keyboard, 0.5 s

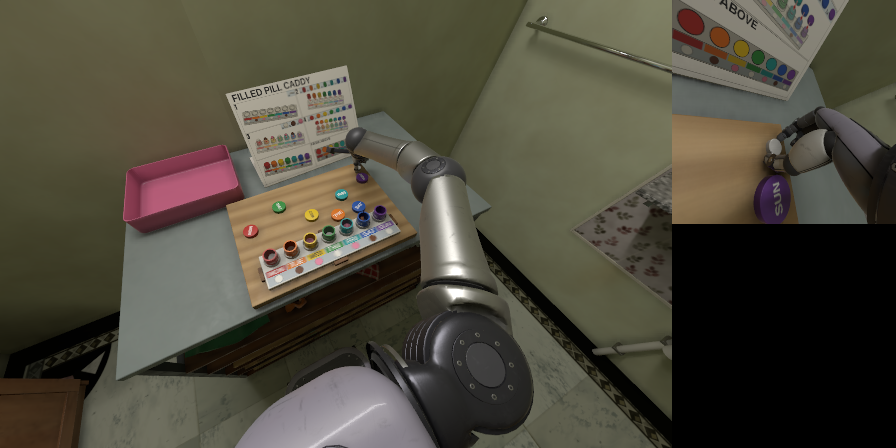R 81 552 642, 0 100 1, 33 -1 94, 13, tips 13 21 105, 13 56 106, 5 37 62, -8 34 55. Base. Head -26 55. Camera 591, 0 82 57, 100 0 0

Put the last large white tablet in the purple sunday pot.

> r1 s1 x13 thumb 0 3 -1 index 1 -4 -1 ring 0 0 -1
